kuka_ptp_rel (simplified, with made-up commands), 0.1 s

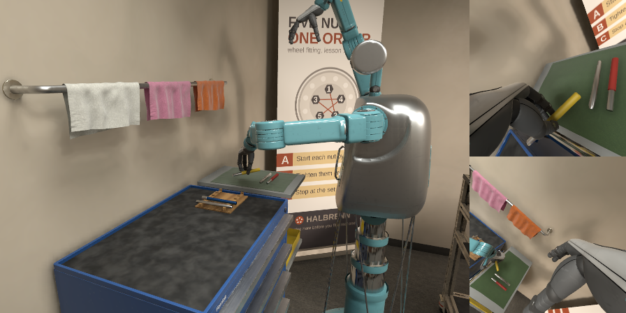R joints 162 7 -87 47 -70 115 -135, 338 -78 1595, 0 0 -100, 100 0 0, 96, tips 15 -12 123, 21 106 124, 4 106 125. L joints 90 34 -95 98 62 -53 40, 535 83 1036, 0 1 -100, -84 54 0, 9, tips 16 -34 124, 22 -59 125, 4 -59 126. Torso joints 389. Base. Camera -27 1288 1439, 44 -86 -24, -89 -46 -1

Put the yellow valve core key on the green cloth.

L: PTP_REL {A1 -0.44, A2 -3.04, A3 0.38, A4 -0.57, A5 -2.87, A6 -3.33, A7 6.36}
L: GRIP(0.0)
